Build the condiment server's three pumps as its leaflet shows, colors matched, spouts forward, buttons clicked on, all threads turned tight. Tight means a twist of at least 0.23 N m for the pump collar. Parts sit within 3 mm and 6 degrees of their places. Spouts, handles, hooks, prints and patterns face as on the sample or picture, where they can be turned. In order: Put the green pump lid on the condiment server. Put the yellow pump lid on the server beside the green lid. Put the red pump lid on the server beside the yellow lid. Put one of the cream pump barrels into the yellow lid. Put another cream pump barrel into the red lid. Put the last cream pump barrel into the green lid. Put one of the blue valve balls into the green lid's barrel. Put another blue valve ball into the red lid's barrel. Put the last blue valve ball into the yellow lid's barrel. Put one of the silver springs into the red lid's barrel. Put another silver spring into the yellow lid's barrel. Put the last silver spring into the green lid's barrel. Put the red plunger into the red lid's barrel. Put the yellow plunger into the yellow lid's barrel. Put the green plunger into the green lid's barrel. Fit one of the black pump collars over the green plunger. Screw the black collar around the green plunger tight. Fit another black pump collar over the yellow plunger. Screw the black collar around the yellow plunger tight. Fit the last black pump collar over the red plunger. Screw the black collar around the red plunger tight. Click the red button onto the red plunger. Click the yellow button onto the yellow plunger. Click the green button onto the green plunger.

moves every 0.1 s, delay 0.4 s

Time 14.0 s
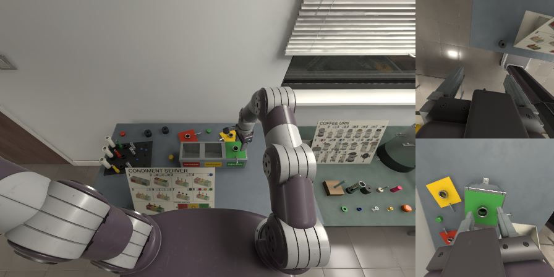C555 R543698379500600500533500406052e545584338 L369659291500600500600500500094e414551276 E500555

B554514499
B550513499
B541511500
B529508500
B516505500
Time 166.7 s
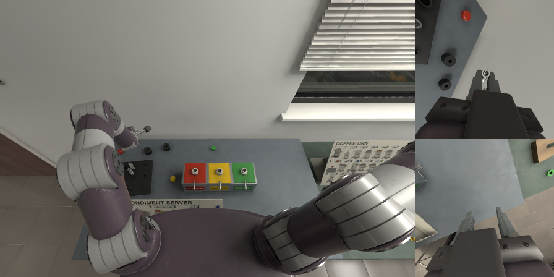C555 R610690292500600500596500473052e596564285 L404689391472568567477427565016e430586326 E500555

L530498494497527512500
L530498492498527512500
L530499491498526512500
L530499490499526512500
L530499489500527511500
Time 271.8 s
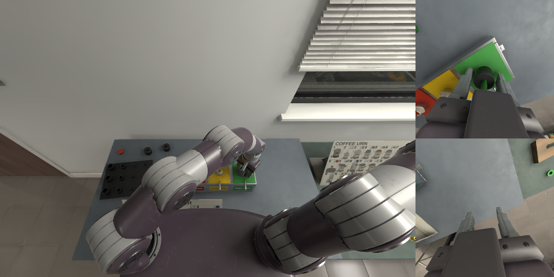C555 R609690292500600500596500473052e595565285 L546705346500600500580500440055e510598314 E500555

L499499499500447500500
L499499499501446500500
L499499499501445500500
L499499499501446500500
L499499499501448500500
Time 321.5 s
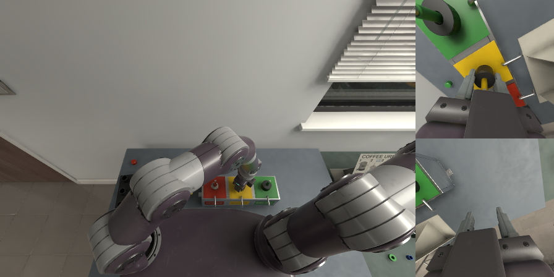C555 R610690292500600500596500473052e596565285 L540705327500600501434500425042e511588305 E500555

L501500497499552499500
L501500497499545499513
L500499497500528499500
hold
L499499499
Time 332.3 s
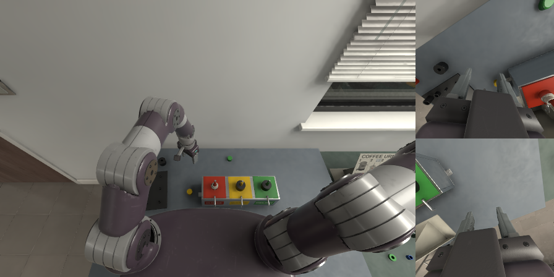C555 R610690292500600500596500473052e596565285 L475706365501600499581499442059e467588331 E500555

L452518506500485501500
L456518504500487500500
L468516503501491500500
L481513501501495501500
L491508500501497501500
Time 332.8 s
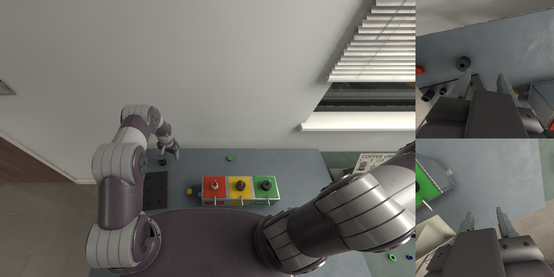C555 R610690292500600500596500473052e596565285 L449716373500600500595500468059e450599336 E500555

hold
hold
hold
hold
hold
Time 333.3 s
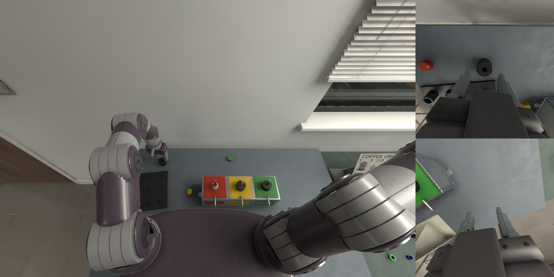C555 R610690292500600500596500473052e596565285 L435723374500600500599500483059e441608336 E500555

L500504499
L500510499
L500518499
L499523498
L499520499
L499513500
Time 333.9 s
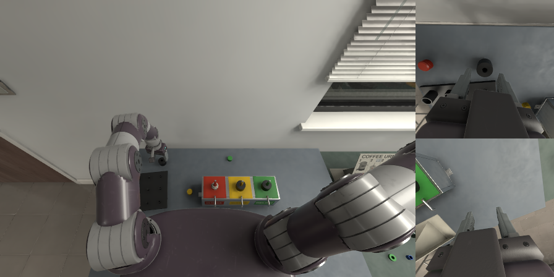C555 R610690292500600500596500473052e596565285 L434724374500600500599500483059e440609336 E500555

L500506499
hold
hold
L500500499500500500478
hold
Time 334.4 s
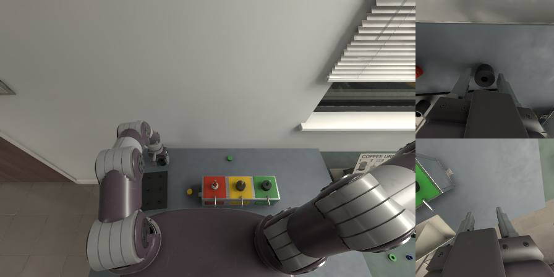C555 R610690292500600500596500473052e596565285 L434734374500600500599500483059e440618336 E500555

L499499500
hold
hold
hold
L500494499
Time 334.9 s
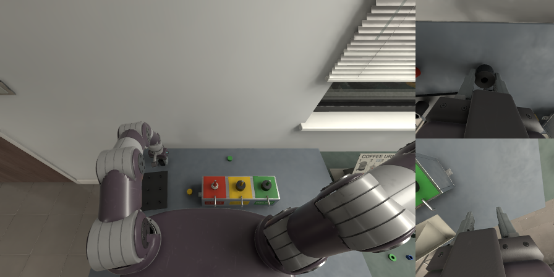C555 R610690292500600500596500473052e596565285 L434735374500600500599500483042e440619336 E500555

L501488498
L508480494500497500500
L516475488500493500500
L526472482500489500500
L533471477499486500500
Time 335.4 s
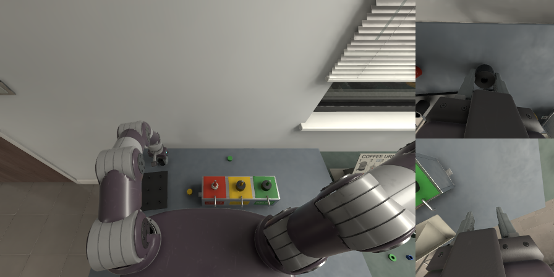C555 R610690292500600500596500473052e596565285 L434733374500600500599500483042e440618336 E500555

L537471474499484500500
L538472473499483500500
L537474474499484499500
L537474474499484499500
L537474474499484499500
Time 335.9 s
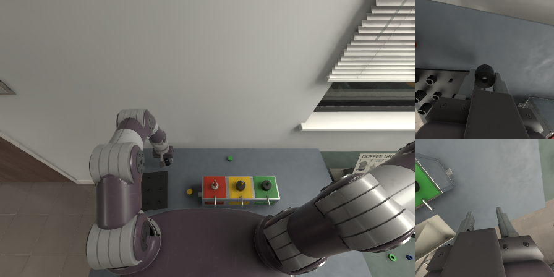C555 R610690292500600500596500473052e596565285 L447720366499600501600501501042e447602335 E500555

L537473474500483500500
L537473474500483500500
L538473473499484499500
L537474473499484499500
L537474474499484499500
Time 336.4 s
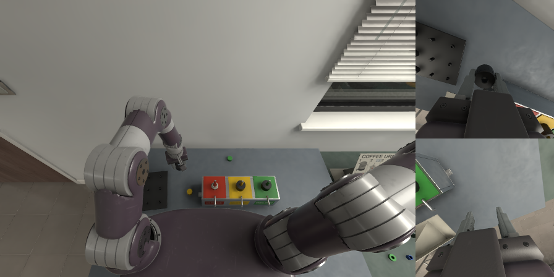C555 R610691292500600500596500473052e596565285 L467706353499600500595500531042e462585329 E500555

L537474474499483499500
L537474474499484500500
L534478476500485500500
L529483480500487499500
L520491486499491499500
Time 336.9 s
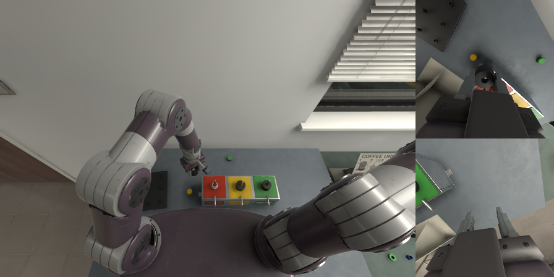C555 R610691292500600500596500473052e596565285 L487692339500600500582500558042e476571318 E500555

L511498491499495500500
L505501497
L501501499500499499500
hold
L499499499
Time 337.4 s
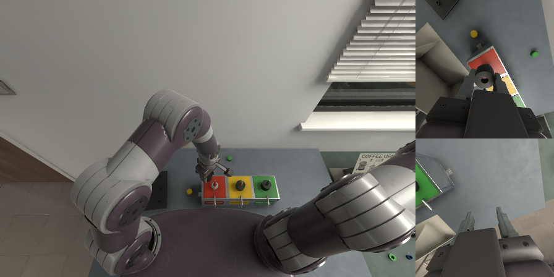C555 R609690292500600500596500473052e595565286 L502684330499600500567500575042e484563307 E500555

hold
L504499498
L509500497
L514502496
L516504495
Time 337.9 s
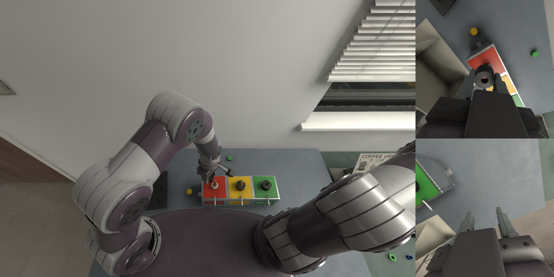C555 R610690292500600500596500473052e596565286 L503684329500600500566500576042e486563306 E500555

L511509496
L505516498
L501519499
L499519499
L498519499
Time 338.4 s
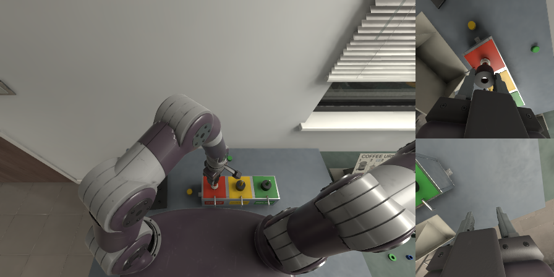C555 R610691292500600500596500473052e595565286 L509685328500600500566500575042e489564306 E500555

L499518500
L499515500
L498511499
L498506499
hold
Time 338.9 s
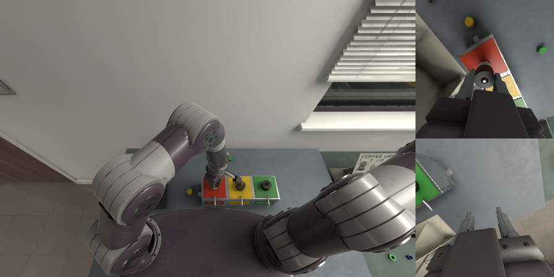C555 R609690292500600500596500473052e596565285 L510696327500600500566500576042e493572309 E500555

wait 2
L500500499
L500503499
L499504500
L499505500
L499505499
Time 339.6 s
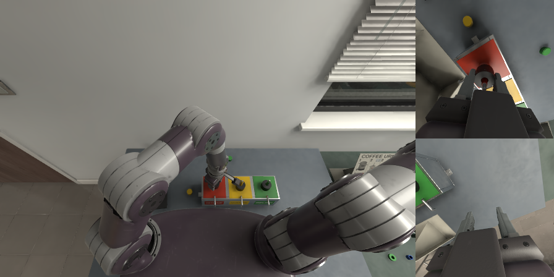C555 R609690292500600500596500473052e596565286 L510700328500600500566500576042e494577311 E500555

L499505499
L500505500
L500499499
L500499500
L500499500
